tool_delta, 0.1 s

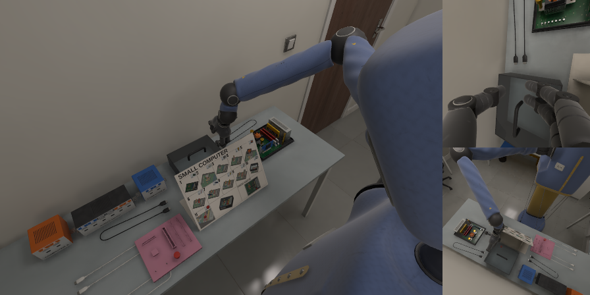R -45 878 878, -20 88 42, 53 46 -71, 36, tips 0 -32 177, 15 26 178, -15 26 178. Base. Camera 1065, -2 74 67, 100 3 0

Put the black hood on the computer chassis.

R450492502498496501492t500504500i500499500m500499500 B500500500
